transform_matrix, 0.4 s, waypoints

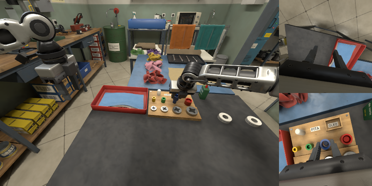R 563 -202 61, 42 -5 -91, -11 -99 0, 31. L 437 253 192, 0 -1 -100, 99 -10 0, 50. Base. Head 0 39. Camera 126 0 438, 78 0 -63, 0 -100 0
right matrix: 0.902 -0.108 0.418 0.563 -0.098 -0.994 -0.045 -0.202 0.420 0.000 -0.907 0.061; gripper: 0.031
left matrix: 0.102 0.995 -0.002 0.437 0.995 -0.102 -0.006 0.253 -0.007 -0.002 -1.000 0.192; gripper: 0.050
base: 0.000 0.000 0.000
head: 0.000 0.681

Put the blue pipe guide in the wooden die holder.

right matrix: 0.901 -0.108 0.419 0.563 -0.098 -0.994 -0.045 -0.202 0.422 -0.001 -0.907 0.060; gripper: 0.000
left matrix: 0.102 0.995 -0.002 0.437 0.995 -0.102 -0.007 0.253 -0.007 -0.001 -1.000 0.193
head: 0.002 0.681
